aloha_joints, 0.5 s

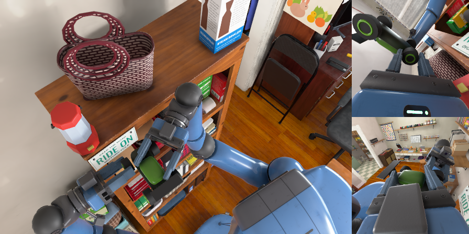R joints -30 110 66 80 -97 -5, 335 185 1938, -35 93 -14, 93 36 3, 73. L joints 35 100 76 130 -93 25, 397 231 1903, -9 -100 -1, 88 -7 -47, 42. Torso joints 830. Camera 115 292 2627, 36 -32 -87, -68 -73 -2
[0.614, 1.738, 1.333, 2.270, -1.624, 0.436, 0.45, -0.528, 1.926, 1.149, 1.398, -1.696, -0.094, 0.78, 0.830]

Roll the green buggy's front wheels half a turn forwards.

[0.611, 1.737, 1.330, 2.275, -1.626, 0.434, 0.59, -0.528, 1.931, 1.133, 1.414, -1.697, -0.104, 0.68, 0.830]
